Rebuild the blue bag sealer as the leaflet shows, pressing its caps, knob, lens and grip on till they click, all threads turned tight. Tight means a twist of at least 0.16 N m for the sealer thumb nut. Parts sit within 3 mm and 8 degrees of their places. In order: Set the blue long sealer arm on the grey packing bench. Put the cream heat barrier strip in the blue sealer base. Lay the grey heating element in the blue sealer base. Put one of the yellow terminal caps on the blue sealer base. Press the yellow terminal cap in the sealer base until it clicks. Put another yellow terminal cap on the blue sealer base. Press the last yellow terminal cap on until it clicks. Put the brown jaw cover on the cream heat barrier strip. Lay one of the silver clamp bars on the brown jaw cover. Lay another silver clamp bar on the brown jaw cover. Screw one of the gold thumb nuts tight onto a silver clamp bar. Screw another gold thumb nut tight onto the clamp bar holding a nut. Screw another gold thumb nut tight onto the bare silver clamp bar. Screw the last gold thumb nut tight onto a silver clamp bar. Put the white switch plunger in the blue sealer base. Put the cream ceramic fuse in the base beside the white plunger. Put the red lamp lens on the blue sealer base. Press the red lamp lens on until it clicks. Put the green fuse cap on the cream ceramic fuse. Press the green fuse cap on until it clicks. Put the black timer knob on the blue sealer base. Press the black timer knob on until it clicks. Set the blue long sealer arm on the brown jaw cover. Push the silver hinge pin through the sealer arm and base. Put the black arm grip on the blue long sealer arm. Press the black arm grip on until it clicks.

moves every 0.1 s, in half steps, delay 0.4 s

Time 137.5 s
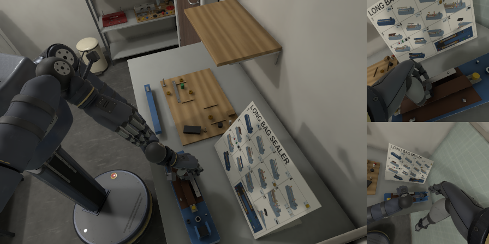C553 R451620337500600500595500470096t515488623i521606624m504606625r487607622l472604602e407580266 L490711338506597478407497462004t517468607i518441609m506455563r490457556l478458550e421685405

L500506502
L500504500
L500506500
hold
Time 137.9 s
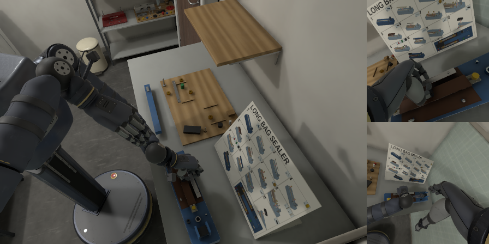C553 R451620337500600500595500470096t515488623i521606624m504606625r487607622l472604602e407580266 L490711338506597478407497462004t517468607i518441609m506455563r490457556l478458550e421685405

hold
hold
hold
Lt501497499i501504498
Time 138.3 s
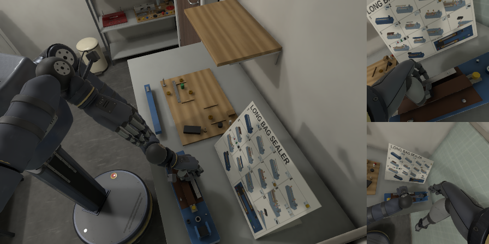C553 R451620337500600500595500470096t515488623i521606624m504606625r487607622l472604602e407580266 L490712338506597478407497462004t517468607i518441609m506455563r490457556l478458550e421685405

L500498500t499500500i500501500
L500496500t500502500i500498500
L498494500t500503501i500497500
L498486502t500507500i499491500m500501503r500501502l500501501
L499476506t500505500i499492499m500501506r500504504l501503503e510494508
L499468524t500503499i499495499m500500506r500501505l500502504e524486532
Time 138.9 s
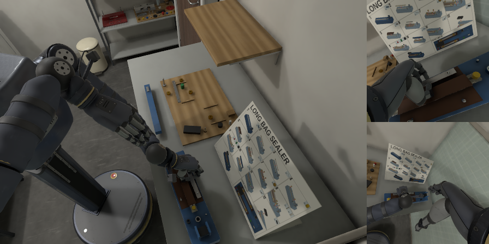C553 R451620337500600500595500470096t515488623i521606624m504606625r487607622l472604602e407580266 L490712338506597478407497462005t517468607i518441609m506455563r490457556l478458550e421685405

L496468546502502502500t500500499m500500506r500501503l500500505e518490549
L493478572m500500505r500499504l501500505e497502561
L489490592502504502500m500500504l501501504
L486498605502504502500r500500503l501501503
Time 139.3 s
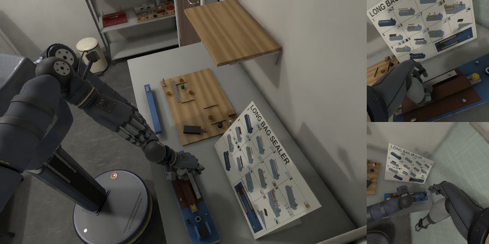C553 R451620337500600500595500470096t515488623i521606624m504606625r487607622l472604602e407580266 L490707340506597478407497462015t517474607i517432608m506456568r490459559l478460553e423684408

L485502609503504503500r500500502
L485506609504504501500m500500501
L487510610504504501500r500501501
L487512610504504501500r500501501e460478602
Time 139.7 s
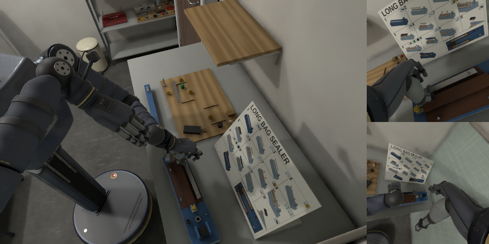C553 R451620337500600500595500470096t515488623i521606624m504606625r487607622l472604602e407580266 L488705358504598479407496465015t517474606i517432608m506456573r490459564l479461559e421685424

L485510609504504501500e460470602
L485510609504504501500
L485512609504504501500
L485512609504504501500
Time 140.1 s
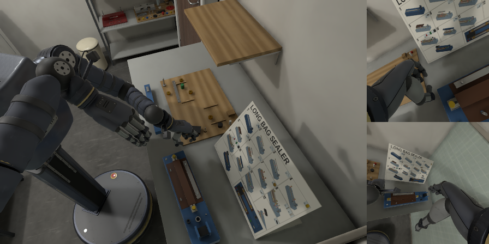C553 R451620337500600500595500470096t515488623i521606624m504606625r487607622l472604602e407580266 L485706382503598481406496467015t517474606i517432608m506456574r490460565l479461560e413682445

L485514609504504501500
L485514609
L485514609504504501500
L485514609504504501500
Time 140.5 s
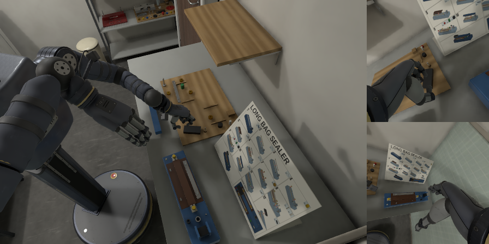C553 R451620337500600500595500470096t515488623i521606624m504606625r487607622l472604602e407580266 L482709405502599484405497470015t517474606i517432608m506456574r490460566l479461560e402674465

L485514609504504501500e453424555
L485514609504504499500e453430545
L483516607504504499500
L482522604504502499500
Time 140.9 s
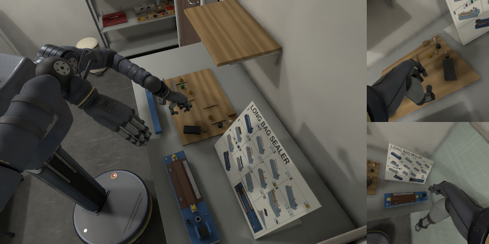C553 R451620337500600500595500470096t515488623i521606624m504606625r487607622l472604602e407580266 L478712429501599486404497473015t517474606i517432608m506456574r490460566l479461560e391659480

L482524601504502499500
L485526587504502499500
L490528567
L493528543502502498500
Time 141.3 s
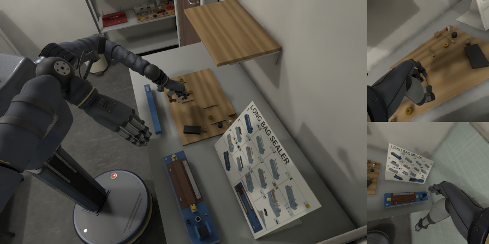C553 R451620337500600500595500470096t515488623i521606624m504606625r487607622l472604602e407580266 L475715452501599488403498476015t517474606i517432608m506456574r490460566l479461560e381647488

L493526523
L496518509
hold
hold
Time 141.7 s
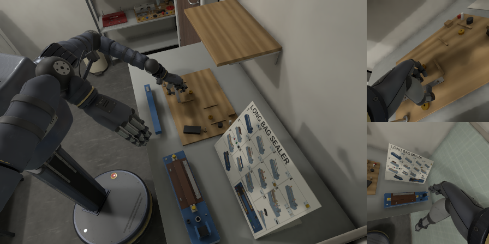C553 R451620337500600500595500470096t515488623i521606624m504606625r487607622l472604602e407580266 L473721467502599490403500477015t517474606i517432608m506456574r490460566l479461560e376645489

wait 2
L500508498
L500518498
L500520500e507506497
L502514500e507506497
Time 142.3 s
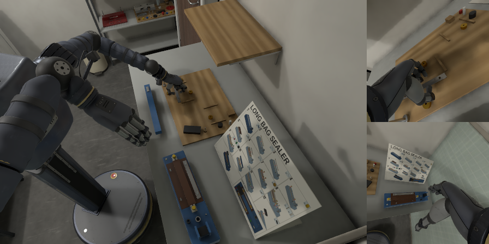C553 R451620337500600500595500470096t515488623i521606624m504606625r487607622l472604602e407580266 L472723468502600490403500477015t517474606i517432608m506456574r490460566l479461560e376645489

L500508500e502502498
hold
hold
hold
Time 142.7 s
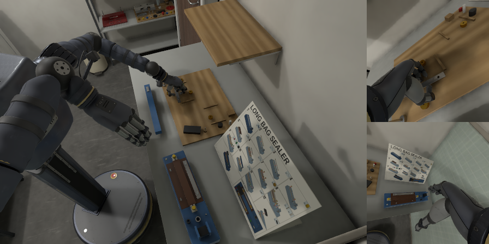C553 R451620337500600500595500470096t515488623i521606624m504606625r487607622l472604602e407580266 L472727468502600490403500477015t517474606i517432608m506456574r490460566l479461560e377647488

Lt501495500i501505500
hold
Li500505500
Lt500498500i500505500
Li501505500
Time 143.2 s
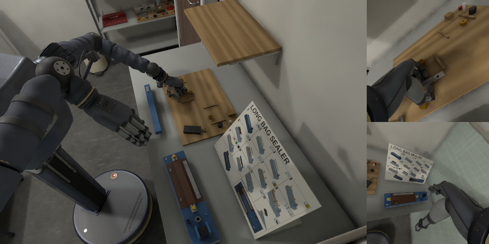C553 R451620337500600500595500470096t515488623i521606624m504606625r487607622l472604602e407580266 L472727468502600490403500477015t517474606i517432608m506456574r490460566l479461560e377647488

Lt500498500i501505500
Lt500497500i501505500
Lt500501499i500501499
Lt500498498i500503497m500500499l500500499
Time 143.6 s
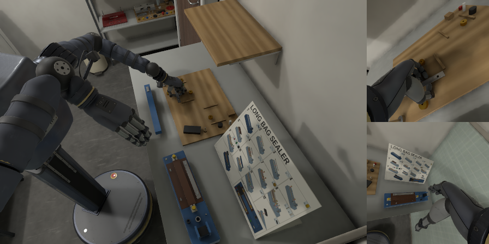C553 R451620337500600500595500470096t515488623i521606624m504606625r487607622l472604602e407580266 L472727468502600490403500477006t518469606i518439608m506456574r490460566l479461560e377647488

Lt501495497i501505496m500500497r500500497l500500497
Lt501494497i501506497l501500497
Lm500500497r500500497
Lt500495497m500500497r500500497l501499497
